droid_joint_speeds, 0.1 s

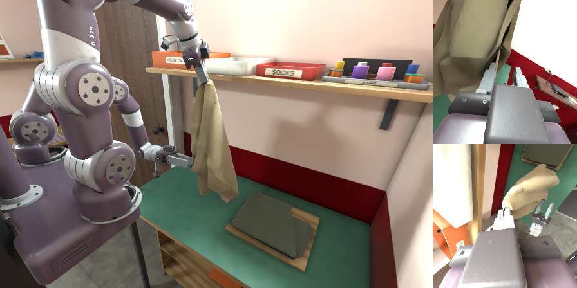R joints -6 -2 -1 101 0 48 71, 474 -150 617, 54 5 -84, -76 -40 -51, 3. L joints -16 34 63 75 -65 -85 24, 402 -118 303, 17 -99 -2, -94 -17 29, 40. Torso joints 869. Base. Camera -112 -598 717, 75 50 -43, 56 -83 1

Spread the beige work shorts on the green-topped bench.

[0.00, 0.00, 0.00, 0.00, 0.00, 0.00, 0.00, 1.00, 0.00, 0.00, 0.00, 0.00, 0.00, 0.00, 0.00, 0.57, 0.000, 0.000, 0.000, 0.00]
